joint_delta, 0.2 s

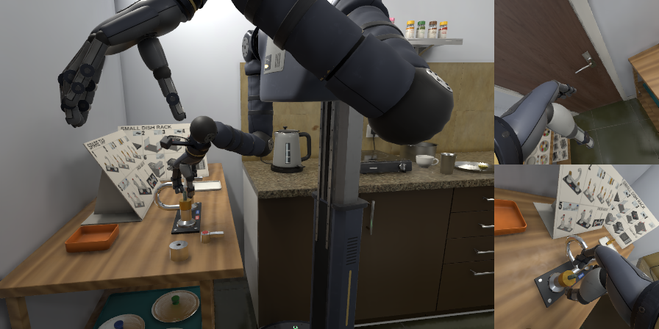R joints -1 -3 -37 108 -42 -115 92, 370 -113 117, 0 0 -100, 33 -94 -1, 49, tips 15 15 124, 23 79 126, 6 79 125, -10 40 66, -22 39 59. L joints 23 51 0 120 50 -96 23, 495 359 376, 0 0 -100, -100 0 0, 96, tips 15 12 123, 21 -106 124, 4 -106 125, -13 -107 122, -28 -104 102. Torso joints 911. Base. Camera 491 762 392, -34 -91 -22, -94 35 -1

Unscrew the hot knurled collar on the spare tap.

R505511491457523514562499t500500500m500499500r500500499l500500500 L501500499501500499501500 B500500500
